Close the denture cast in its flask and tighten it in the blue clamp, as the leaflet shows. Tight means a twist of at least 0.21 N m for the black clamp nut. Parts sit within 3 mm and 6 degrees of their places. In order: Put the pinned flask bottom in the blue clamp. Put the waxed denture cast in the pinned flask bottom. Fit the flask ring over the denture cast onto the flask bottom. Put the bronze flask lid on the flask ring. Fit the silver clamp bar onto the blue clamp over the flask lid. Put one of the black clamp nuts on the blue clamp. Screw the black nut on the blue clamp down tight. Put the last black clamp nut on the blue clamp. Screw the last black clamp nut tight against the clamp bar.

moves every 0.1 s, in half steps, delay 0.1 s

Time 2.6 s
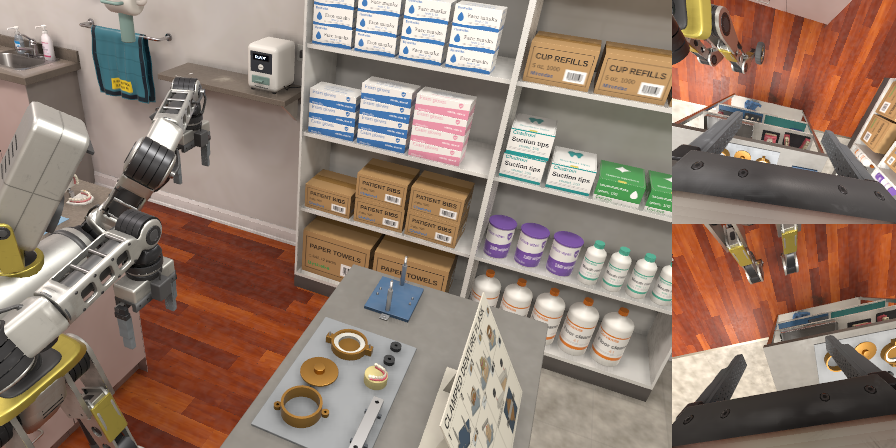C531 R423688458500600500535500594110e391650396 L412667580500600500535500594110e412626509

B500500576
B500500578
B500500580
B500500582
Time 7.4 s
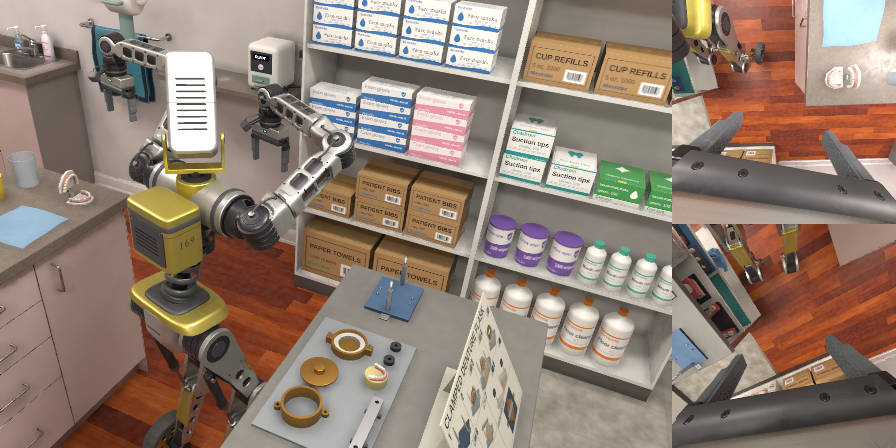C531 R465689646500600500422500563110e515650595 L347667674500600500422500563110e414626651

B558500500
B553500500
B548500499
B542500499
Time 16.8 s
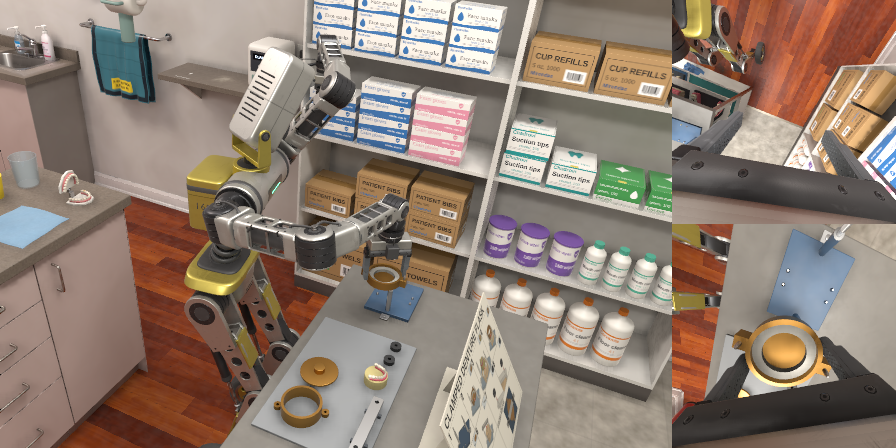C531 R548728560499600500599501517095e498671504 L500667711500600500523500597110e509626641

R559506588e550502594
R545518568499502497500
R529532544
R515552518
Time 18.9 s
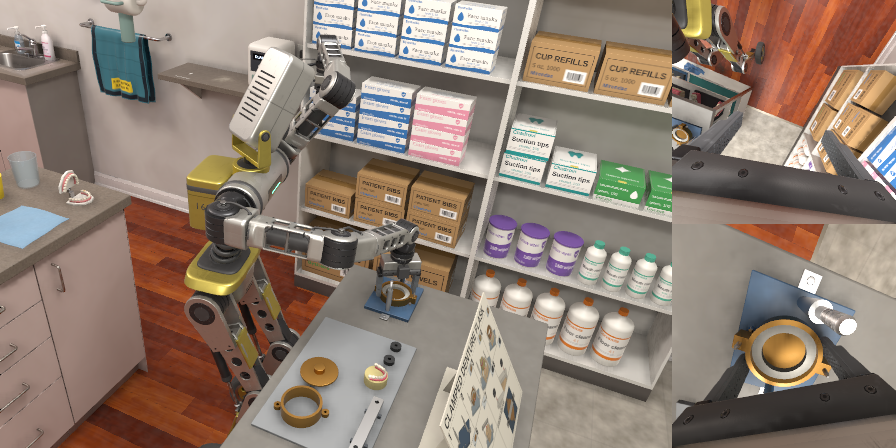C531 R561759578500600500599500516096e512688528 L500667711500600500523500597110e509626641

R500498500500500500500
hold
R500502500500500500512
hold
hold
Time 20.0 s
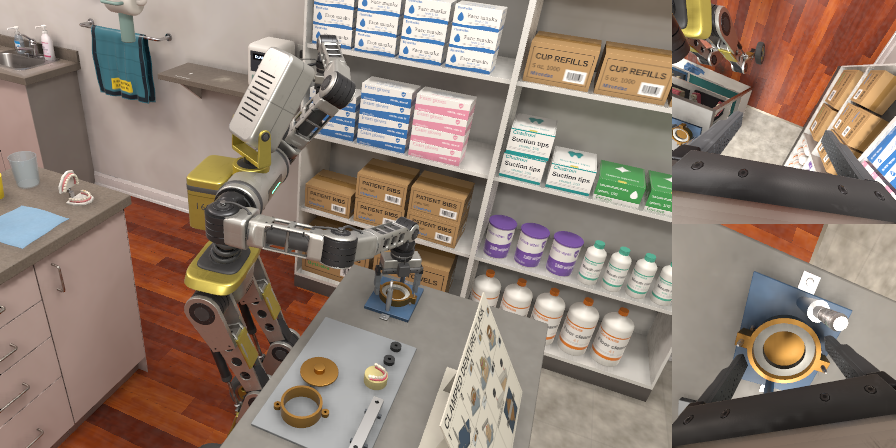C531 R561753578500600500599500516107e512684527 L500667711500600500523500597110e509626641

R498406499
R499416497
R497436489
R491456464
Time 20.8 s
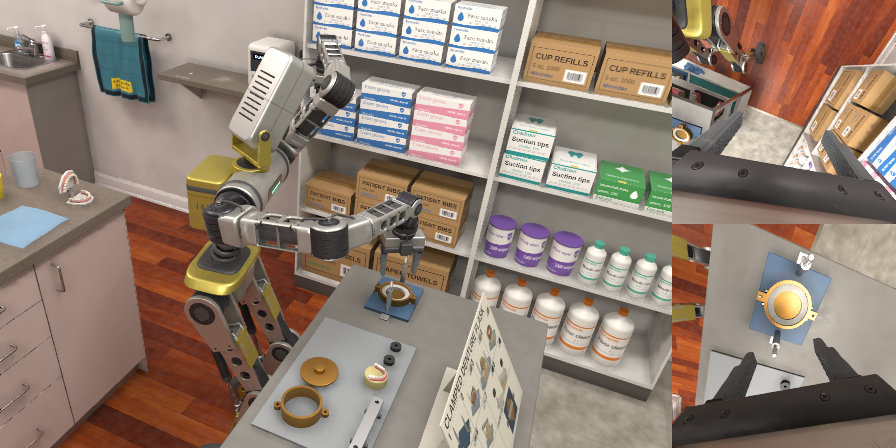C531 R556731561501600500599499515079e504672511 L500667711500600500523500597110e509626641

R474502397
R476502398500502500500
R476504398500502500500
R476506398500502500500
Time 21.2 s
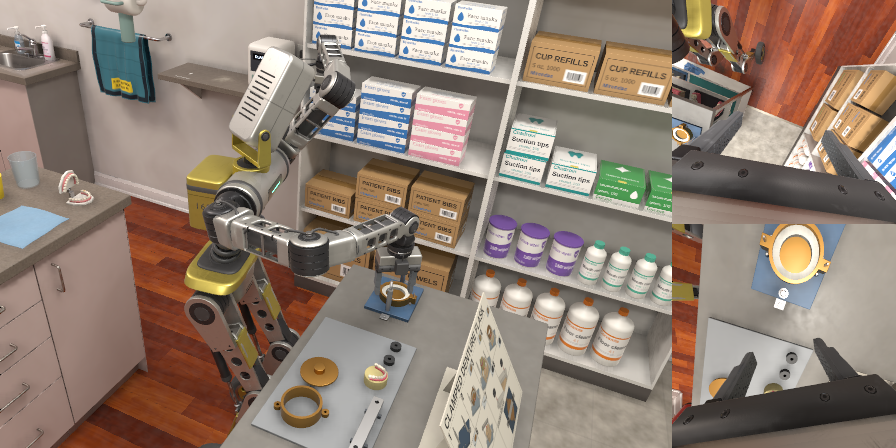C531 R551731539501600500599499514079e492674496 L500667711500600500523500597110e509626641

R475508400
R475510400499502502500
R475514400499504502500
R476518401e450510467
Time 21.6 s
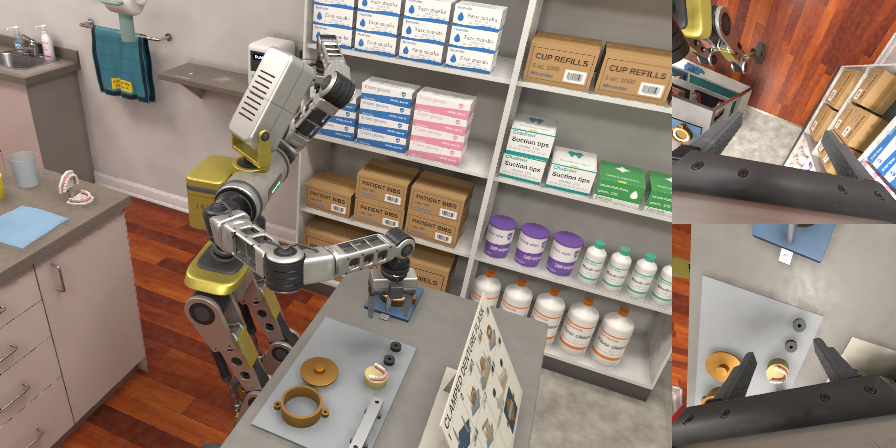C531 R546733520500600500599500512079e483675488 L500667711500600500523500597110e509626641

R477526404500502500500e450506471
R479536412500502500500
R482546423
R489550449
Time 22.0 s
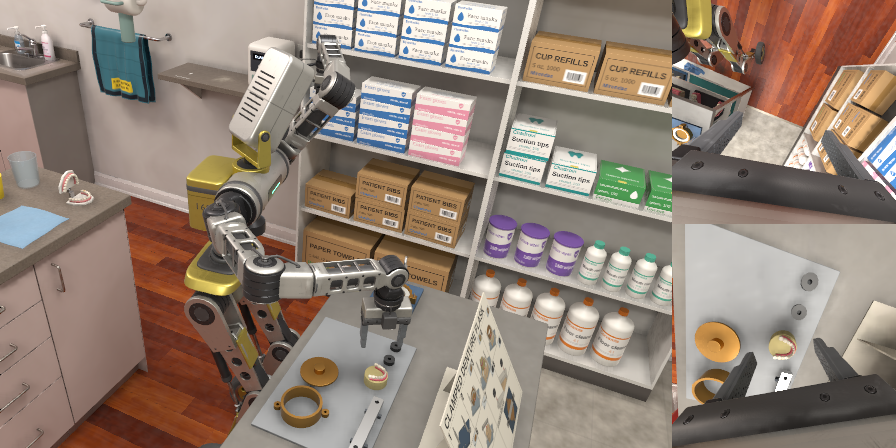C531 R541741498500600501599500511079e471679481 L500667711500600500523500597110e509627641

R494548475
R497530493
hold
R500500500
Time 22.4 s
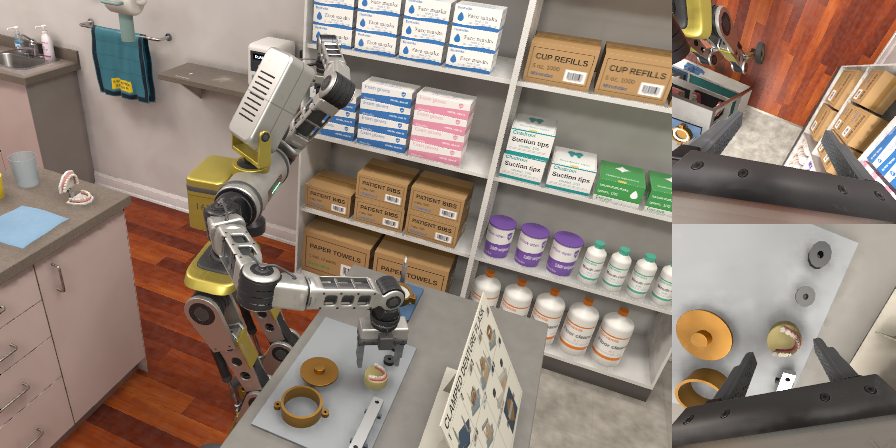C531 R540748494500600500599500511079e470682480 L500667711500600500523500597110e509627641

hold
R502504501
R502524501500498500500
R500544500500494500500
R501546498
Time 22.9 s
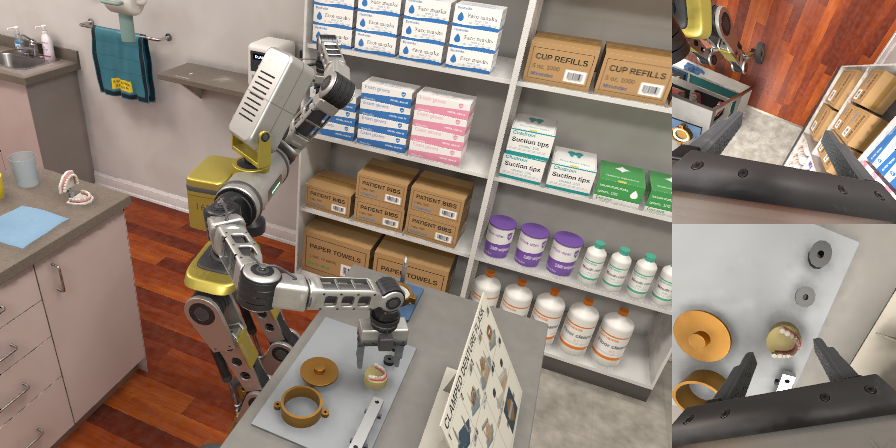C531 R540750495500600500599500511079e470683481 L500667712500600500523500597110e509627641

R500538500
R500522500
hold
hold
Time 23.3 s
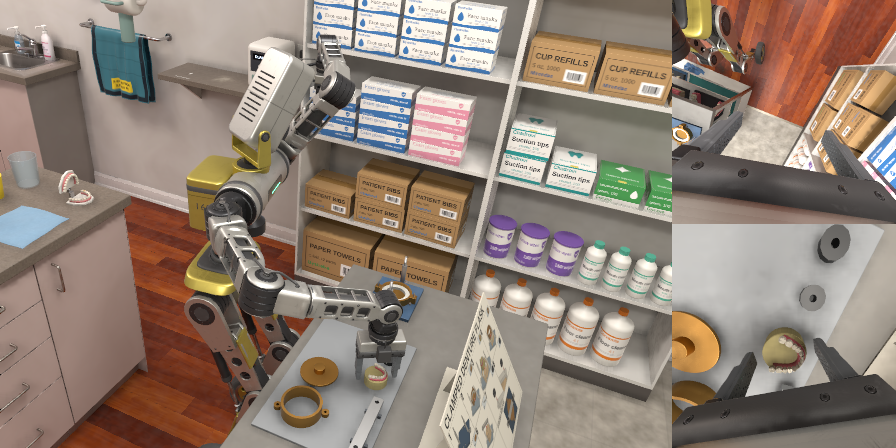C531 R540758494500600500599500513079e471686481 L500667711500600500523500597110e509627641

R500500500500498500466
hold
hold
hold
hold
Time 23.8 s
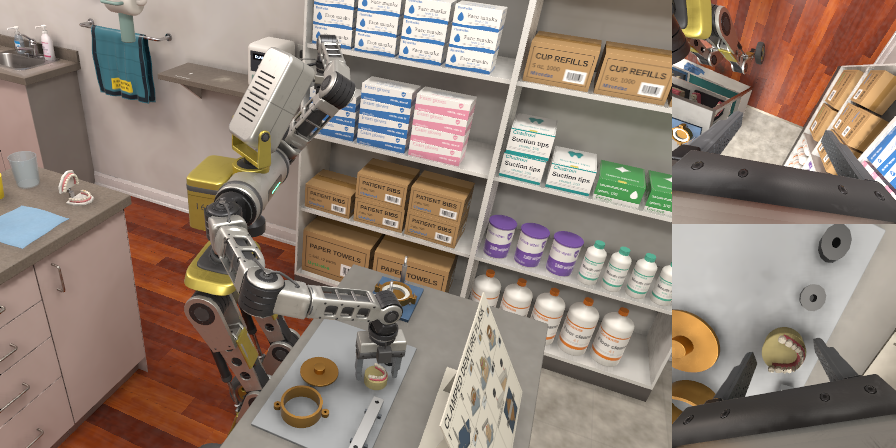C531 R540758494500600500599500514079e471686481 L500667711500600500523500597110e509627641

hold
hold
hold
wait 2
R499468502
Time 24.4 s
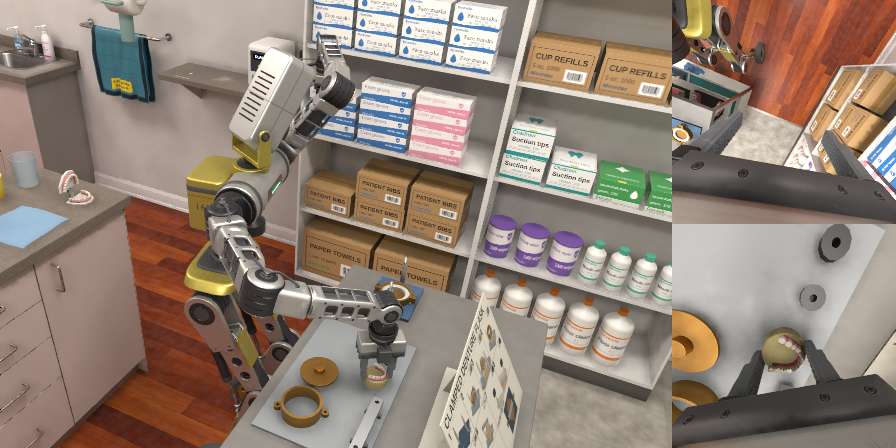C531 R540758494500600500599500514055e471686481 L500667711500600500523500597110e509627641

R501434503
R505408515
R507404530500502500500
R513412552e519462512
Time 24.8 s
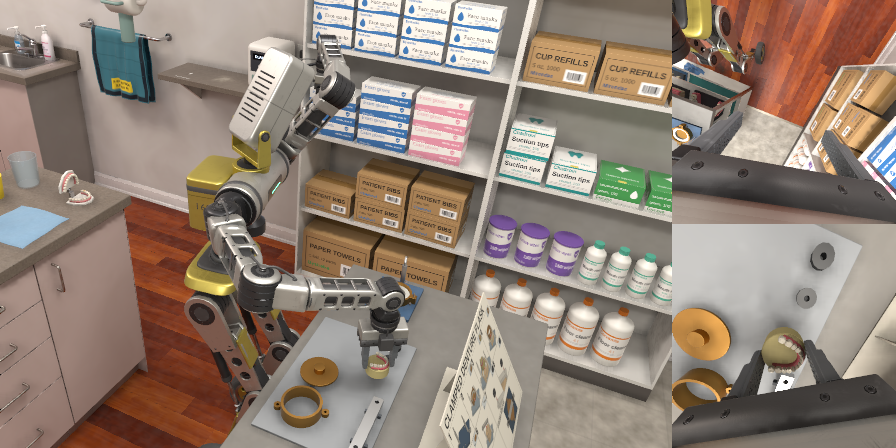C531 R540743496500600500599500514055e470680481 L500667711500600500523500597110e509627641

R517428572e531464519
R521446588e543472526
R523462596e548476532
R525474600500502500500
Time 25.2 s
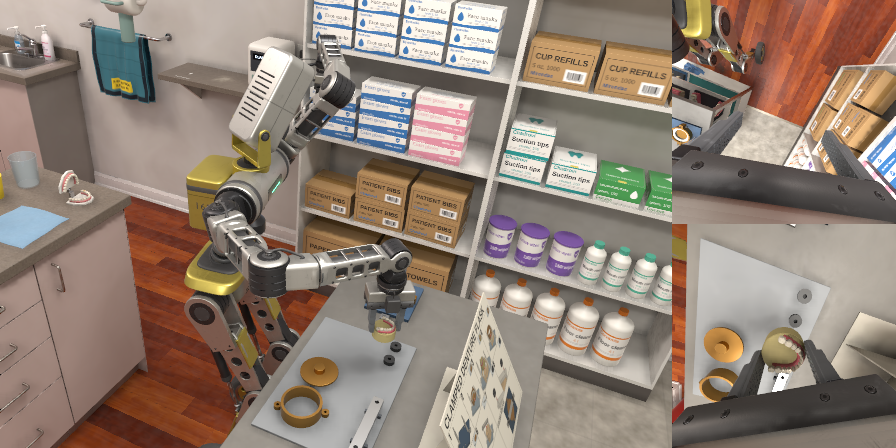C531 R544729513500600500599500513055e479673486 L500667711500600500523500597110e509627641

R526484603
R526492603
R525496605
R525498605500502500500
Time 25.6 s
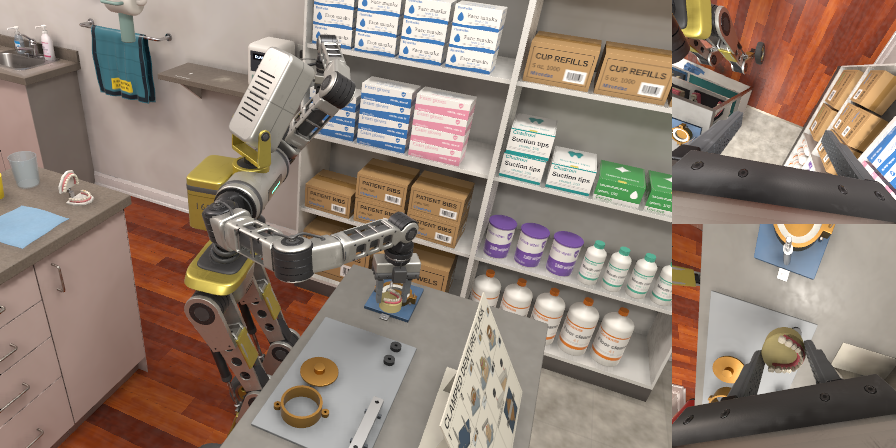C531 R550726535500600500599500512055e492671497 L500667711500600500523500597110e509626641

R525500605
R526500603
R526500603501502498500
R524504602
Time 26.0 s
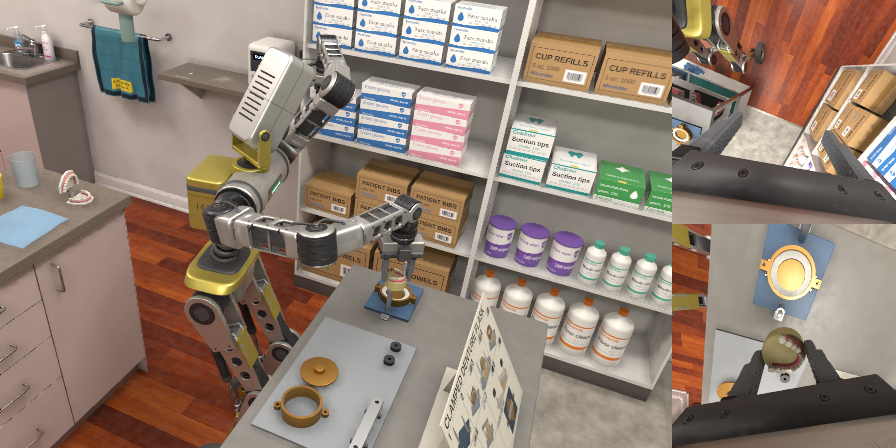C531 R555726555500600499599501511055e501671508 L500667711500600500523500597110e509626641

R524510599e537500577
R518520577e529504564
R514530551
R507550523
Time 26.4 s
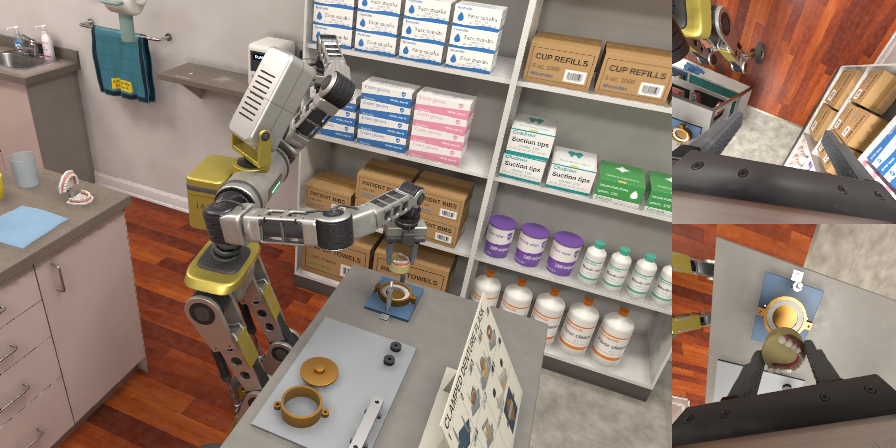C531 R560729576500600499599500510055e510672526 L500667712500600500523500597110e509626641

R503564507
R499568497
R498562499
R500548500
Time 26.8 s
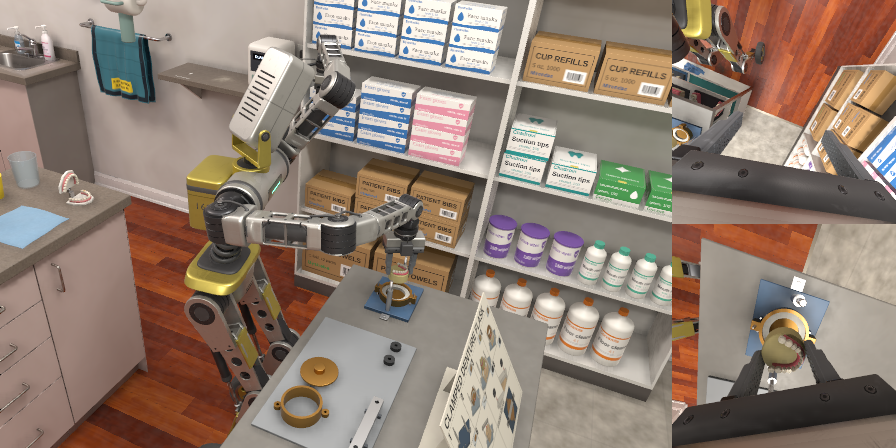C531 R561743578500600500599500510055e511679526 L500667711500600500523500597110e509626641

R500532500
R500520500
R500512500
R500506500
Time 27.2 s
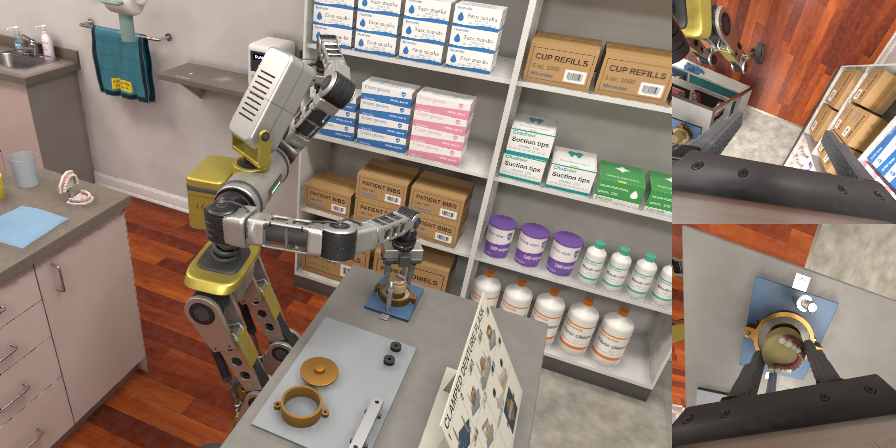C531 R561749578500600500599500510055e512682527 L500667711500600500523500597110e509626641

hold
hold
hold
R500510500
R499522497
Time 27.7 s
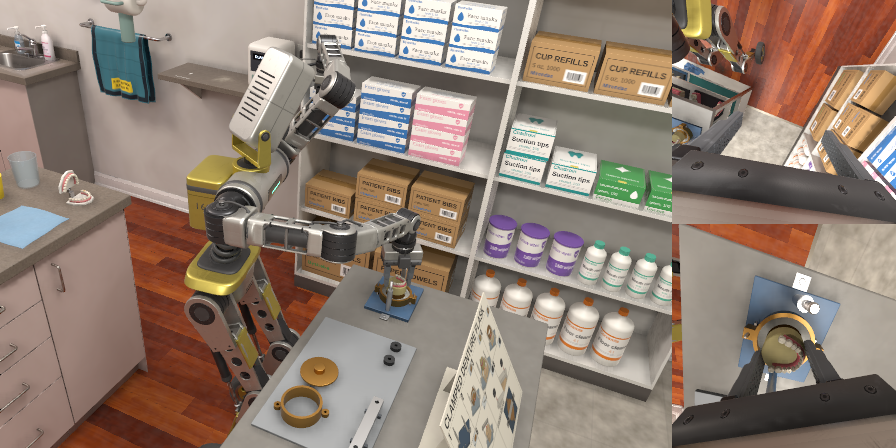C531 R561750578500600500599500510055e512682527 L500667711500600500523500597110e509626641

R499526497
R500522500
R499514502
R500506500
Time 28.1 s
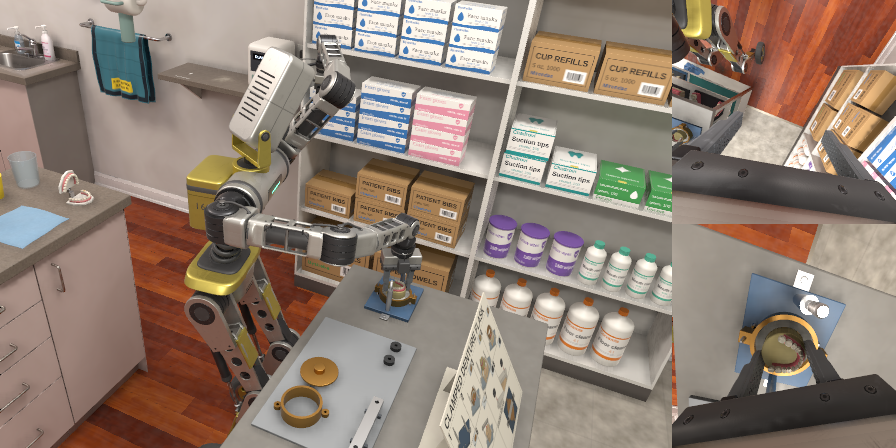C531 R561755578500600500599500510055e512685527 L500667712500600500523500597110e509626641

hold
hold
R500502500500500500513
hold
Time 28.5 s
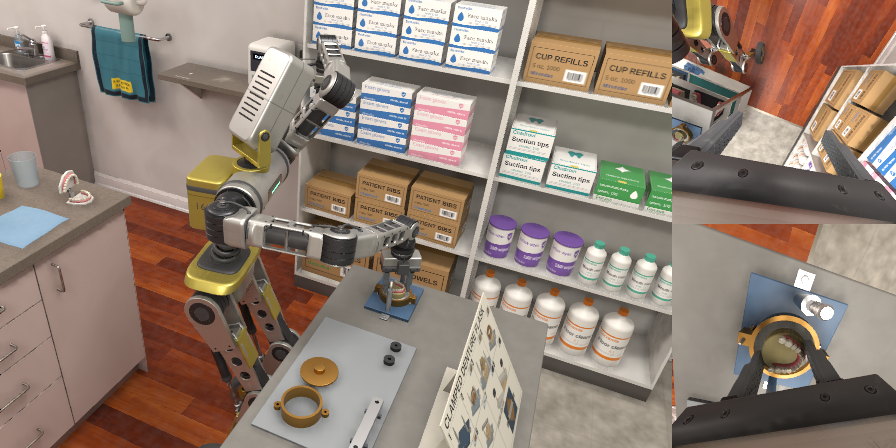C531 R561756578500600500599500510060e512685527 L500667711500600500523500597110e509626641

hold
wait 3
R500468500
R500436500
R500414500
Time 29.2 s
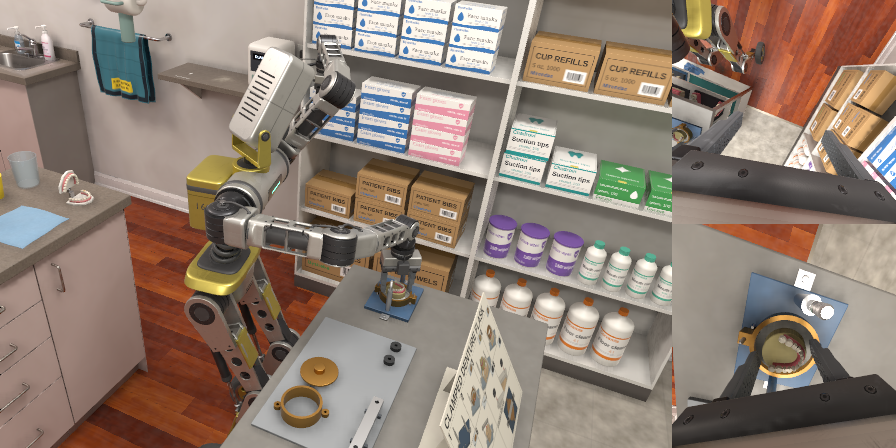C531 R561751578500600500599500510068e511682526 L500667711500600500523500597110e509626641

R499414497
R496428491
R486448480500498500500
R472468454500496500500
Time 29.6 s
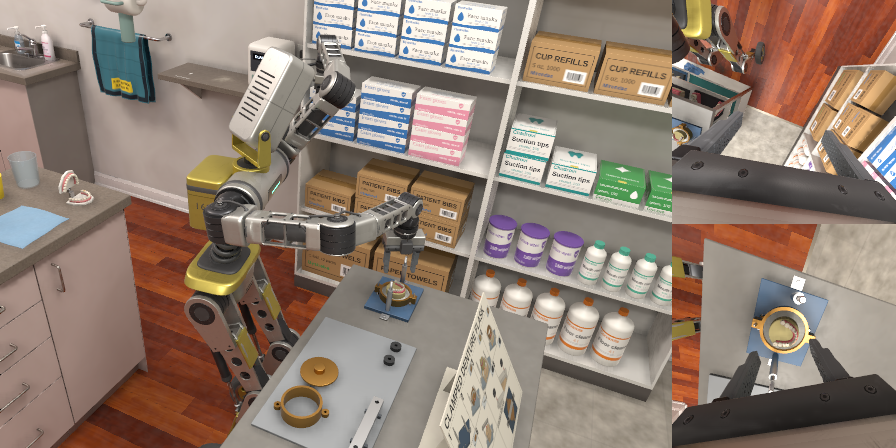C531 R560736577500600500599500510068e510675525 L500667712500600500523500597110e509626641

R458480427500496500540
R448488412499496502540e450484413
R445496410501496503524e445486417
R445500410501496503500e438498417
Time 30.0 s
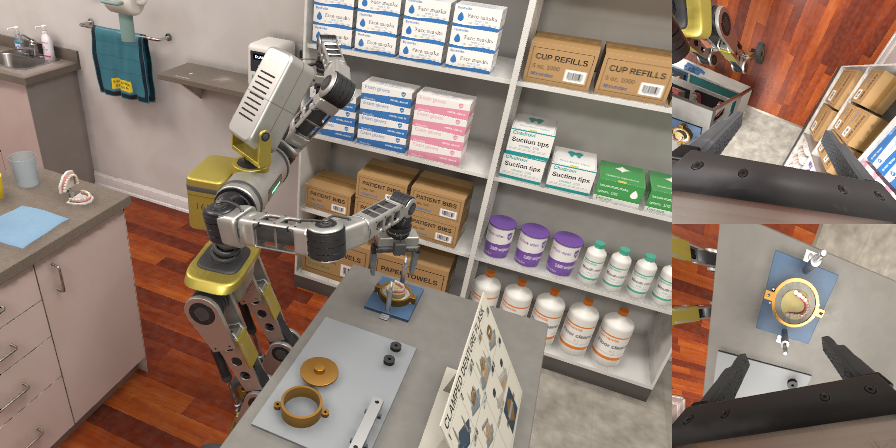C531 R550730561500600500599500514109e500671506 L500667711500600500523500597110e509626641

R445502410500496500500e433506421
R445500410500494500500e429506428
R445500410499494502500e425506435
R446500408499496502500e421508442
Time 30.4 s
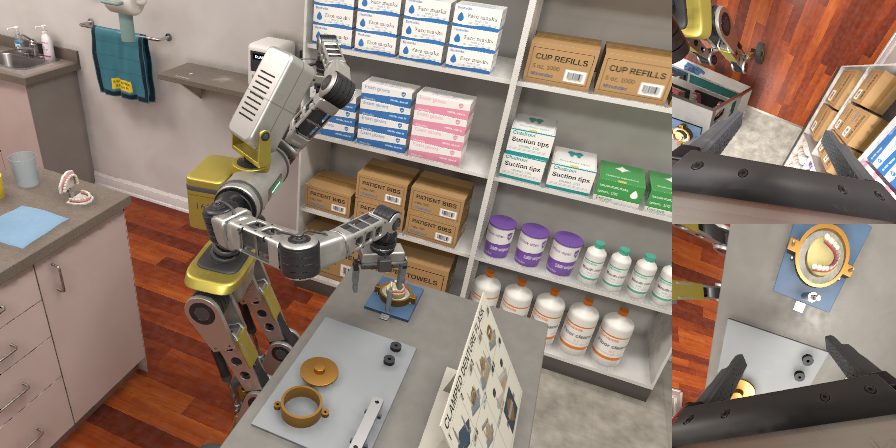C531 R540731544501600501599499517110e488672493 L500667711500600500523500597110e509626641

R446500408499496502500
R445500410500496500500
R445502410500496500500
R445502410499494502500
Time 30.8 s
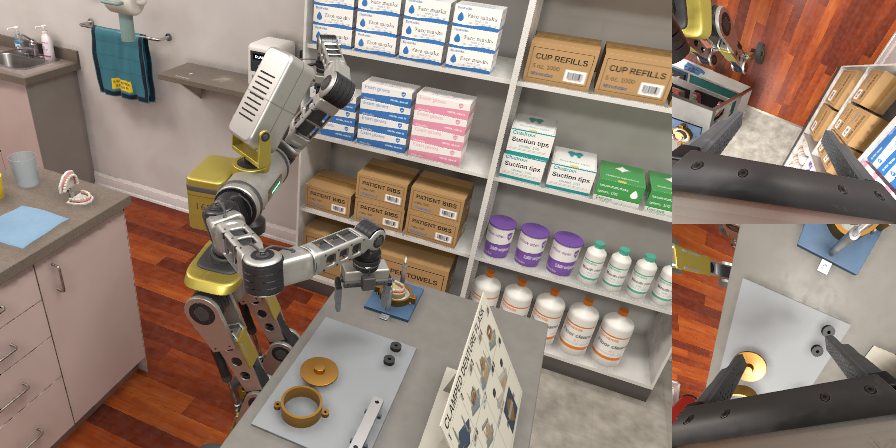C531 R528731524500600501598499520110e469675481 L500667711500600500523500597110e509627641

R447502411499494502500
R447504411499496502500
R445508410500496500500
R445510410500496500500
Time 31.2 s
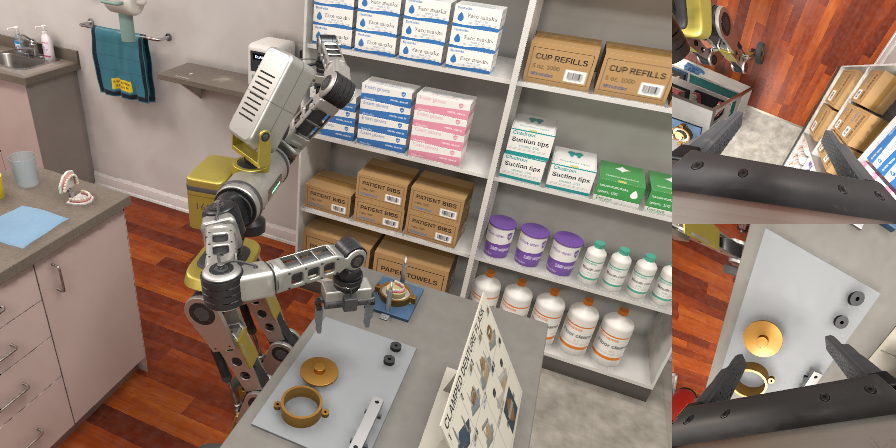C531 R514731502500600501597500524110e445681475 L500667711500600500523500597110e509626641

R445514410497496501500
R447518411497496501500
R448526412500496500500
R451538419500496500500
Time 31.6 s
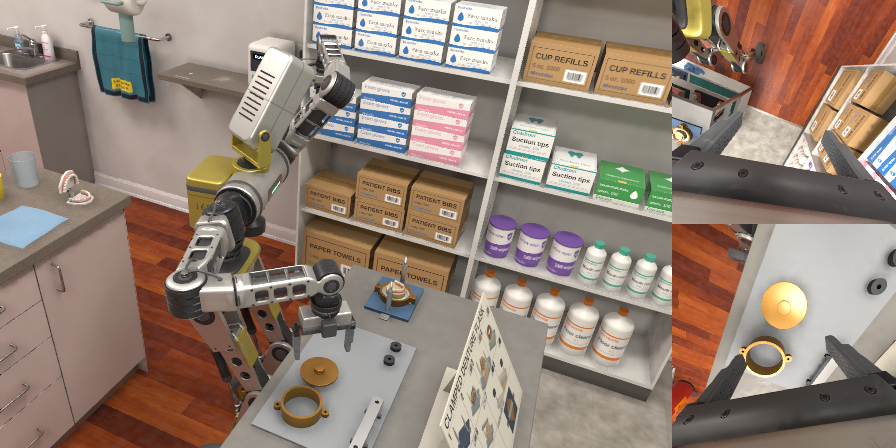C531 R504734485500600500596500527110e433684475 L500667711500600500523500597110e509626641

R457548432499496502500
R473550455
R488546478
R495530492
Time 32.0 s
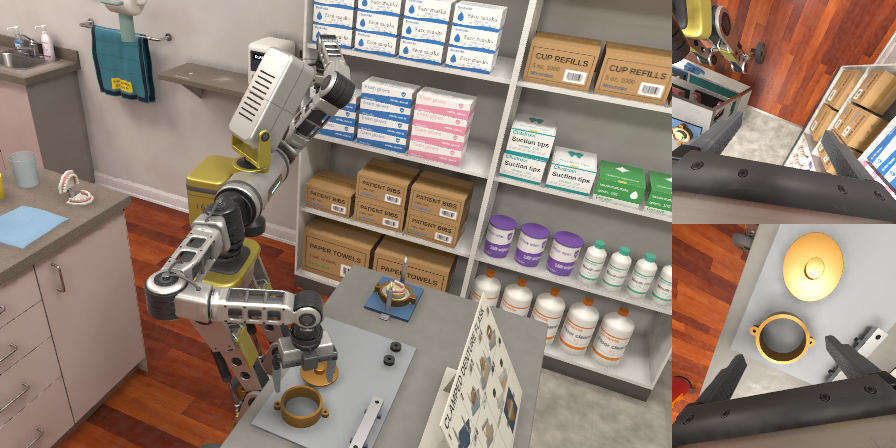C531 R495745470500600500596500530110e423687476 L500667711500600500523500597110e509626641

hold
hold
hold
hold
R503518499500498500500
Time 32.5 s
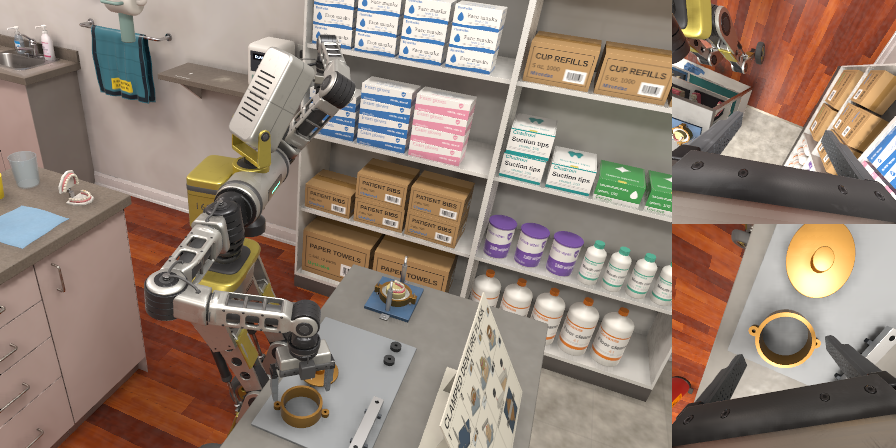C531 R494747470500600500596500530110e423687477 L500667711500600500523500597110e509626641

R504536500
R502542501
R502536501
R500530500
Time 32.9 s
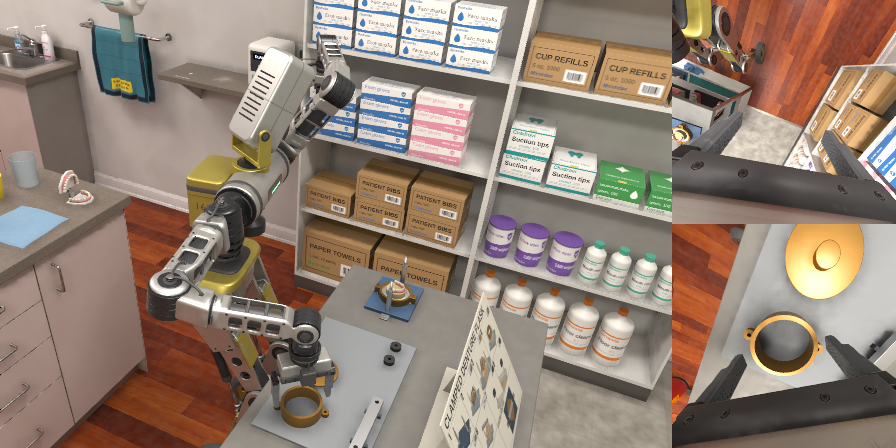C531 R495754470500600500595500530110e425687476 L500667711500600500523500597110e509627641

R500524500
R500514500
hold
hold
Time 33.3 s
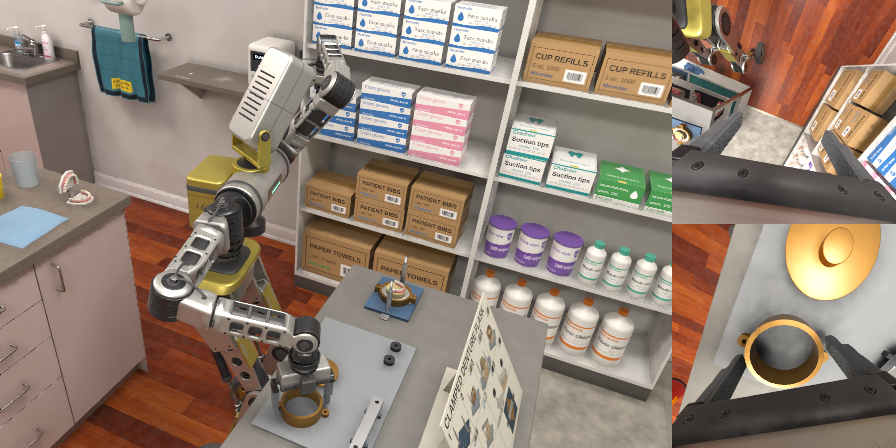C531 R495759470500600500595500530110e425687476 L500667711500600500523500597110e509626641

R500500500500500500474
hold
hold
hold
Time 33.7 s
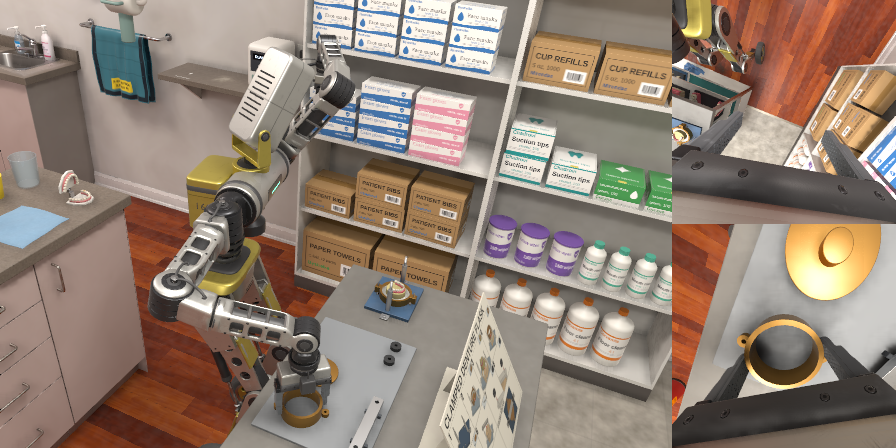C531 R495759470500600500595500530095e425687476 L500667711500600500523500597110e509626641

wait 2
R500468500
R501434503
R511408516
R519402530500502500500
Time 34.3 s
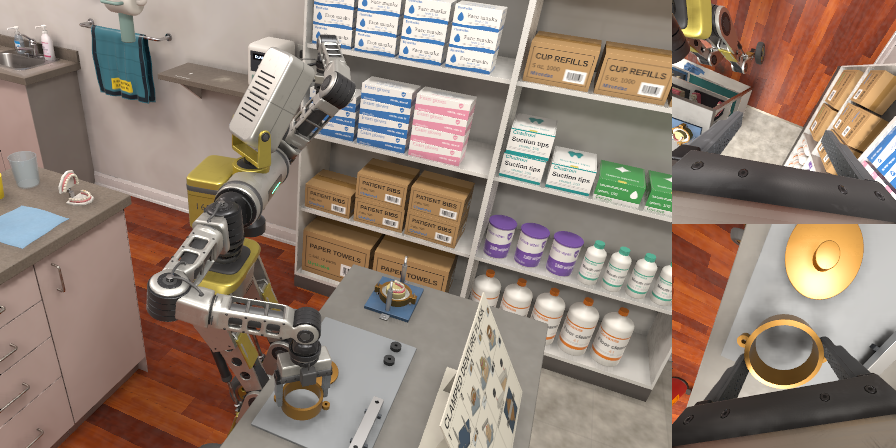C531 R496747471500600500595500530095e424687476 L500667711500600500523500597110e509627641

R532412550500504500500
R543430568500506500500
R549448581500506500500
R553460586501506498500
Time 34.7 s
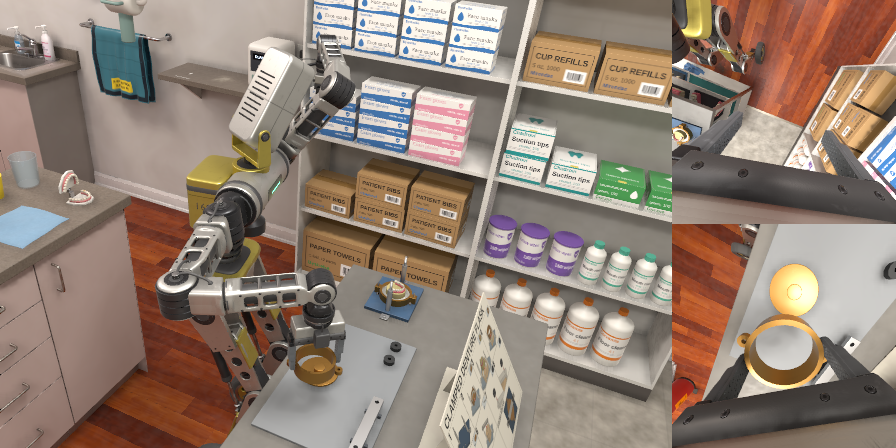C531 R503733482499600500596501527095e430685475 L500667711500600500523500597110e509627641

R554470587501506498500
R555478590500506500500e576476502
R554486592500506500500
R554488592500506500500
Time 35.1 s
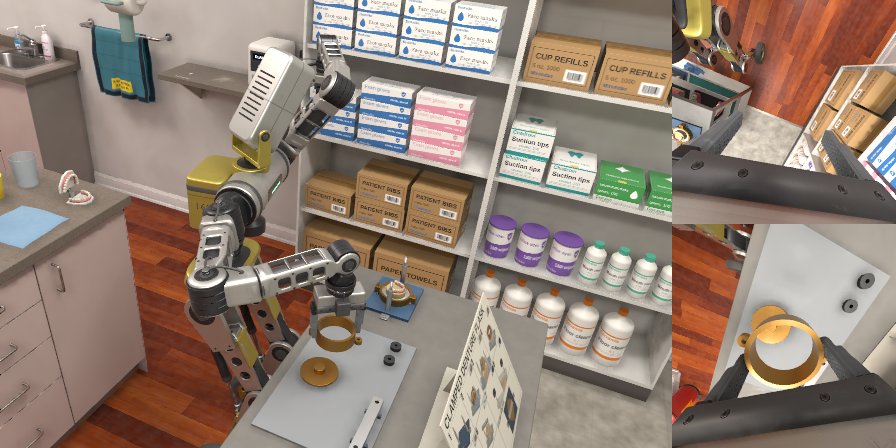C531 R516727504500600500598500522095e450680475 L500667711500600500523500597110e509626641

R554492592501506498500
R556496593501506498500
R556496593500506500500
R556496593500506500500e590480544
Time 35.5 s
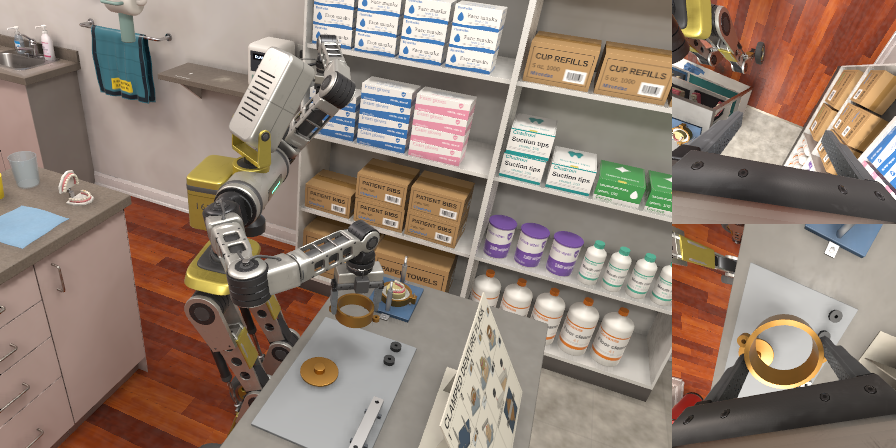C531 R528727524499600500599501517095e470677481 L500667711500600500523500597110e509626641

R554496592501508498500
R554496592501508498500
R554498592500506500500
R555498590500506500500
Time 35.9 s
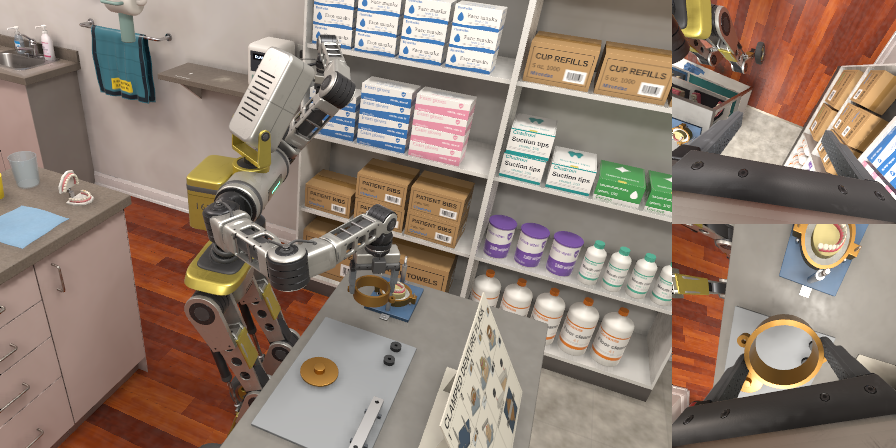C531 R540727544499600500599501512095e489675493 L500667711500600500523500597110e509626641

R555496590501506498500
R554496592501506498500
R554498592500506500500
R553500589500506500500
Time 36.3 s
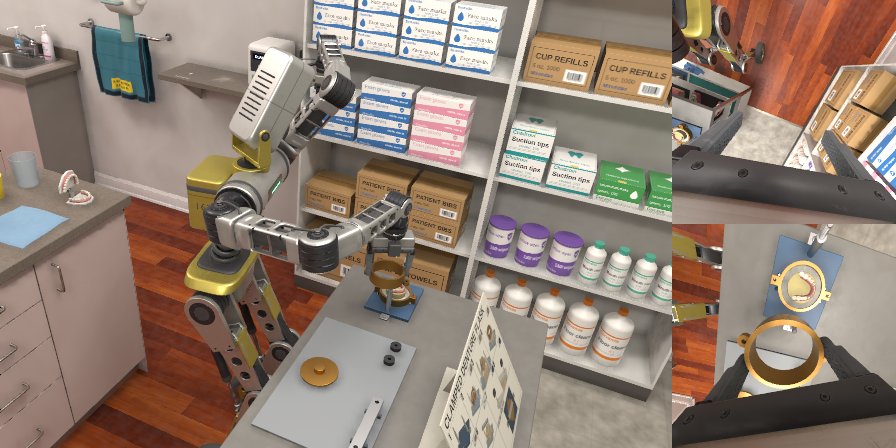C531 R552727564499600500600501507095e504674511 L500667711500600500523500597110e509626641

R548510579499506497500
R540520565499504497500
R524536538501502498500
R511548513e508520514
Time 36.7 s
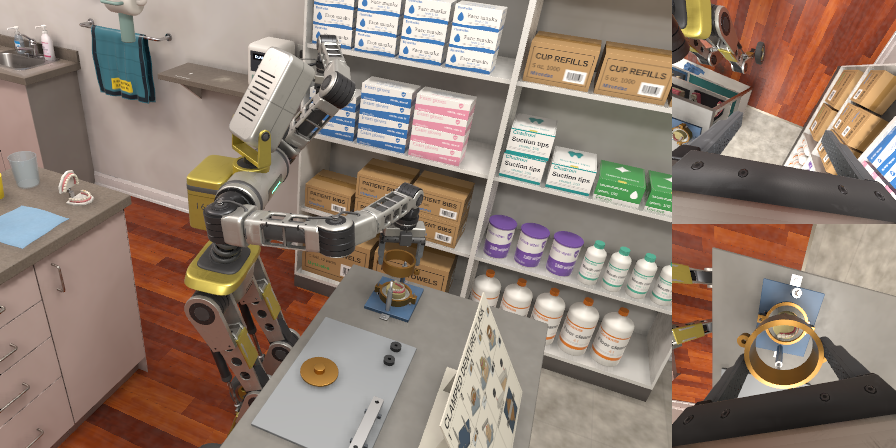C531 R560732578500600500600500504095e511677526 L500667712500600500523500597110e509626641

R503556499e503522502
R501554498e503522502
R500544500
R500530500
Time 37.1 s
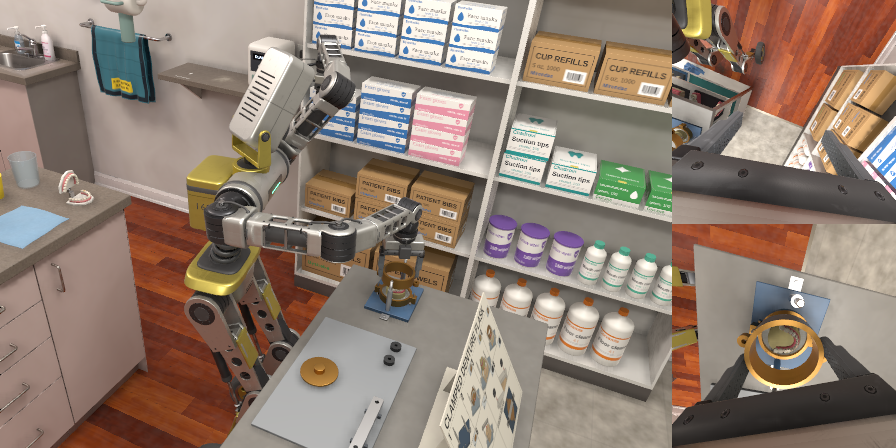C531 R561743579500600500600500504095e511681526 L500667711500600500523500597110e509627641

R499520497
R499510497
R500502500
hold
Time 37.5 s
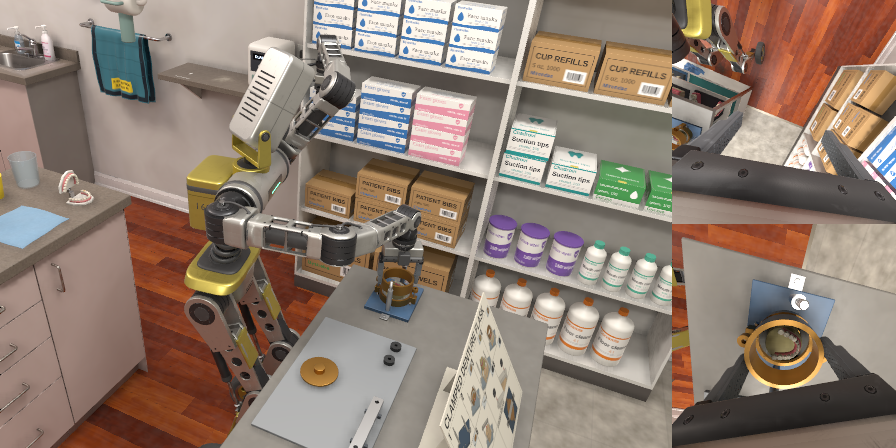C531 R561748578500600500600500504095e511684526 L500667711500600500523500597110e509627641

R500498500
hold
R498498499
R498504499500502500500
R498512499
R500520500
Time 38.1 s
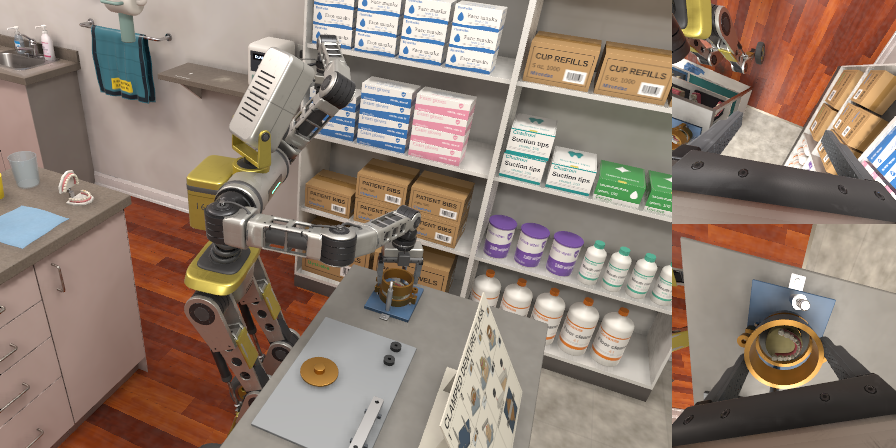C531 R560749578500600500600500503095e511685526 L500667711500600500523500597110e509627641

R500520500
R500512500
hold
hold
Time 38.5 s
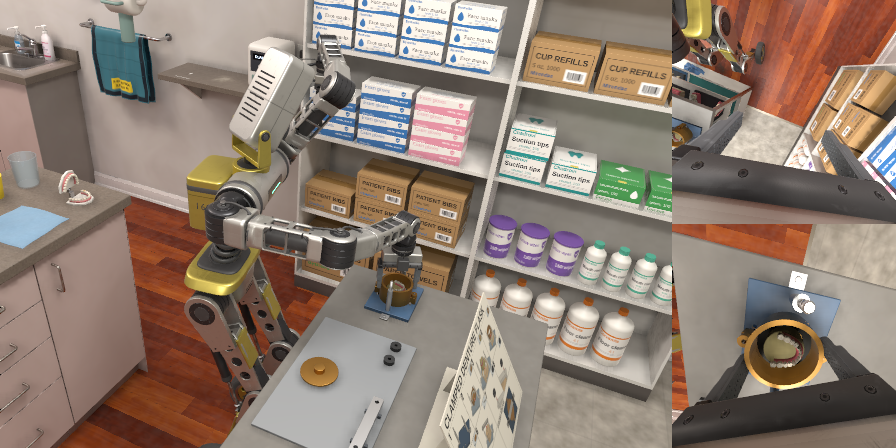C531 R561752578500600500600500503095e512686526 L500667711500600500523500597110e509627641

hold
R500502500500500500513
hold
hold
hold
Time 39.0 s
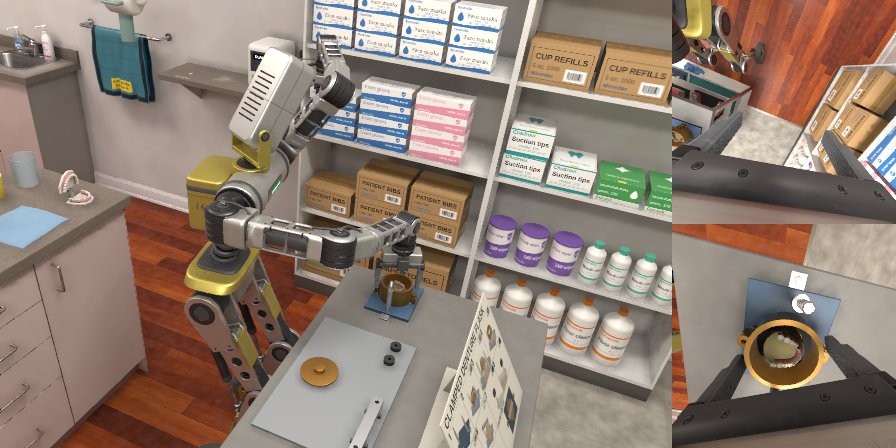C531 R561752578500600500600500503108e512686526 L500667711500600500523500597110e509627641

hold
hold
R500468500
R500436500
R500420500
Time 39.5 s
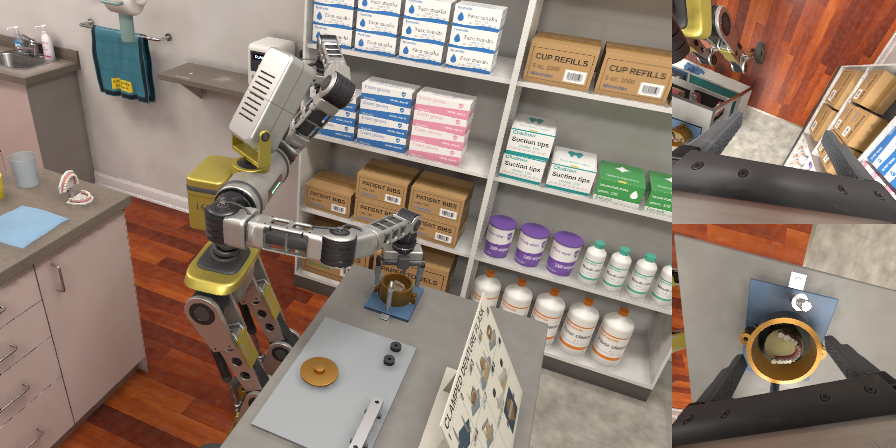C531 R561748578500600500600500503108e511685526 L500667711500600500523500597110e509627641

R498424496
R487440483500502500500
R474458465500506500460
R459474440500510500460
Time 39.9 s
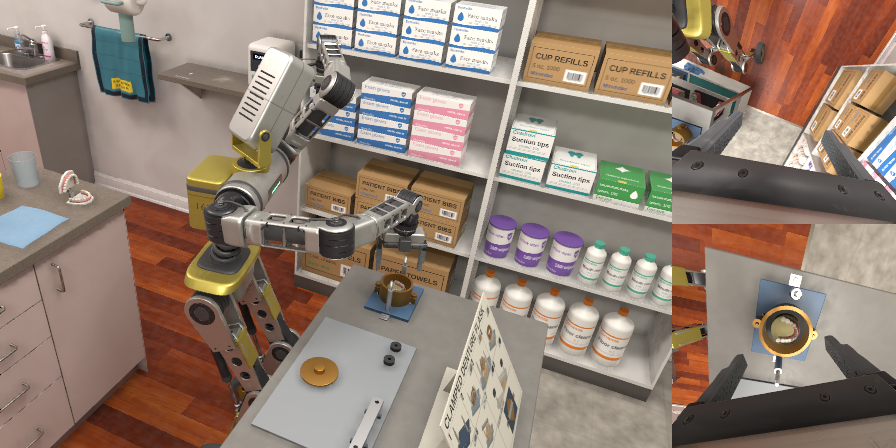C531 R559734576500600500600500502108e510677524 L500667712500600500523500597110e509627641

R445486422500512500460
R438494413499512502477
R438498413499512502500
R438500413499514502500
